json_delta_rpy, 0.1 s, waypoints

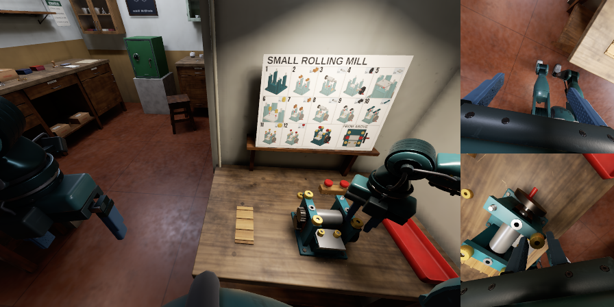R 315 -367 150, -1 0 -100, -76 -65 1, 32. L 290 221 270, -1 0 -100, 0 -100 0, 110. Base. Camera 115 -10 560, 78 -9 -61, -12 -99 0

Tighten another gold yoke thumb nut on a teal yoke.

{"right": {"position": {"x": 0.5, "y": 0.4, "z": 0.6}, "rotation": {"roll": 0.5, "pitch": -0.2, "yaw": 29.5}}, "left": {"position": {"x": -0.1, "y": -0.3, "z": 0.2}, "rotation": {"roll": 0.3, "pitch": -0.4, "yaw": 0.0}}, "base": {"forward": 0.0, "left": -0.4, "turn_left": 0.0}}
